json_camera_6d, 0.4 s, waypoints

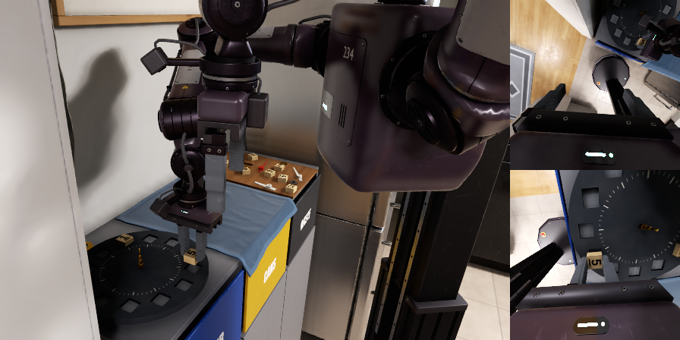R -128 168 788, -5 91 41, -91 -21 37, 27. L -35 13 491, -5 91 41, 15 -39 91, 110. Base. Camera 553, 5 -91 -40
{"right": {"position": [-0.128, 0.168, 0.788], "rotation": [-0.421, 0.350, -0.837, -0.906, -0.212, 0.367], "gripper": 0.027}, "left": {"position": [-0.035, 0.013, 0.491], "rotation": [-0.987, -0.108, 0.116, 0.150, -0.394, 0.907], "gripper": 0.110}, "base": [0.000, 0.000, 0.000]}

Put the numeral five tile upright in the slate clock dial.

{"right": {"position": [-0.129, 0.173, 0.792], "rotation": [-0.423, 0.348, -0.837, -0.905, -0.214, 0.369], "gripper": 0.017}, "left": {"position": [-0.036, 0.012, 0.492], "rotation": [-0.987, -0.108, 0.116, 0.150, -0.395, 0.906], "gripper": 0.110}, "base": [0.000, 0.000, 0.000]}
